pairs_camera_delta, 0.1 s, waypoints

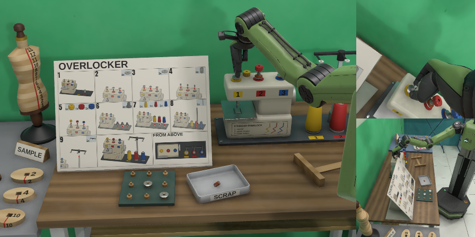R 188 -152 1560, 3 87 48, -6 -48 87, 10, tips 15 29 124, 15 63 125, 7 44 63, -10 43 56. Base. Camera 856, -3 -87 -48

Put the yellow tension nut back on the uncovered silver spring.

position x=+0 y=+0 z=+0 rotation rx=+0.0 ry=-0.2 rz=+0.1 grip=+12 thumb thumb_x=+0 thumb_y=-8 thumb_z=+0 index index_x=+0 index_y=+9 index_z=+0 middle middle_x=+0 middle_y=-1 middle_z=+8 ring ring_x=+0 ring_y=+0 ring_z=+6 | base forward=+0 left=+0 turn_left=+0.0
